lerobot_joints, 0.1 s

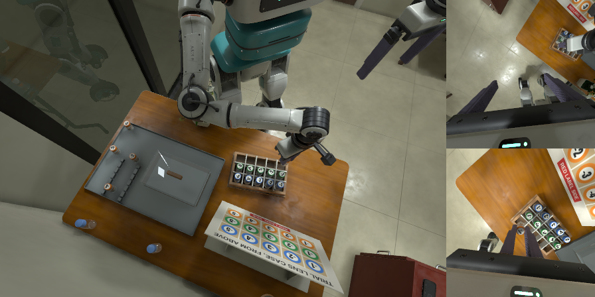R joints 64 25 -65 88 -114 101 51, 498 -117 116, 0 1 -100, 7 -100 -1, 22. L joints 106 32 -74 97 -72 112 -109, 420 133 379, 0 0 -100, 0 -100 0, 128. Torso joints 366. Base. Camera 652 -419 852, -34 15 -93, 38 93 1
{"right_j1.pos": 64.5, "right_j2.pos": 24.6, "right_j3.pos": -65.4, "right_j4.pos": 87.6, "right_j5.pos": -113.9, "right_j6.pos": 100.7, "right_j7.pos": 51.4, "right_grip.pos": 17, "left_j1.pos": 106.0, "left_j2.pos": 31.8, "left_j3.pos": -74.0, "left_j4.pos": 97.4, "left_j5.pos": -72.2, "left_j6.pos": 111.8, "left_j7.pos": -109.0, "left_grip.pos": 100, "t1.pos": 365.9, "forward.pos": 0.0, "left.pos": 0.0, "turn_left.pos": 0.0}

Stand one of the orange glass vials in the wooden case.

{"right_j1.pos": 64.1, "right_j2.pos": 24.6, "right_j3.pos": -65.6, "right_j4.pos": 87.3, "right_j5.pos": -114.3, "right_j6.pos": 100.1, "right_j7.pos": 51.2, "right_grip.pos": 8, "left_j1.pos": 106.0, "left_j2.pos": 31.8, "left_j3.pos": -74.0, "left_j4.pos": 97.3, "left_j5.pos": -72.2, "left_j6.pos": 111.8, "left_j7.pos": -109.0, "left_grip.pos": 100, "t1.pos": 365.8, "forward.pos": 0.1, "left.pos": -0.1, "turn_left.pos": 0.0}
